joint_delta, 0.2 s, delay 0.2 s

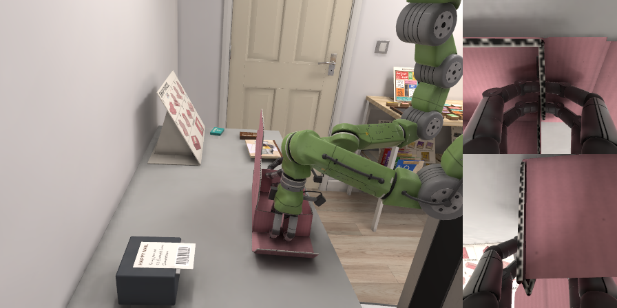R joints -26 -40 31 101 135 53 116, 465 -110 52, 80 -1 -60, 3 100 2, 16, tips 18 -13 143, 18 19 144, -18 11 143, -18 -11 143. L joints -14 -5 16 95 136 124 59, 452 112 0, 11 -1 -99, 2 100 -1, 0, tips 18 11 128, 18 -5 128, -18 -7 130, -18 7 130. Torso joints 743. Base. Camera 563 852 543, 3 -92 -40, -100 -6 6

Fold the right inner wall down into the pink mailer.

R514509498488519481479485t500505498i500483495m500492496r500510495 L500499491496510481507500t500495498i500510496m500510494r500491495 B500500500
